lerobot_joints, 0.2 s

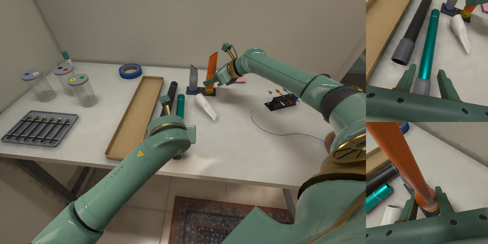R joints 38 67 -23 75 104 -50 -18, 614 -536 61, 72 19 -67, 27 -96 1, 36. L joints 61 -19 -74 79 41 -89 70, 468 -258 58, 50 -46 -74, -65 -76 4, 46. Torso joints 231. Camera 175 -49 489, 54 -42 -73, -62 -79 0
{"right_j1.pos": 37.6, "right_j2.pos": 66.6, "right_j3.pos": -23.5, "right_j4.pos": 74.7, "right_j5.pos": 103.8, "right_j6.pos": -50.1, "right_j7.pos": -17.7, "right_grip.pos": 32, "left_j1.pos": 60.9, "left_j2.pos": -18.6, "left_j3.pos": -73.6, "left_j4.pos": 79.4, "left_j5.pos": 41.1, "left_j6.pos": -88.6, "left_j7.pos": 70.5, "left_grip.pos": 42, "t1.pos": 230.6}

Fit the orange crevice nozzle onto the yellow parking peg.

{"right_j1.pos": 37.5, "right_j2.pos": 64.4, "right_j3.pos": -23.8, "right_j4.pos": 71.9, "right_j5.pos": 103.6, "right_j6.pos": -49.8, "right_j7.pos": -20.3, "right_grip.pos": 0, "left_j1.pos": 60.7, "left_j2.pos": -16.8, "left_j3.pos": -72.3, "left_j4.pos": 88.5, "left_j5.pos": 45.2, "left_j6.pos": -98.7, "left_j7.pos": 75.0, "left_grip.pos": 78, "t1.pos": 229.9}
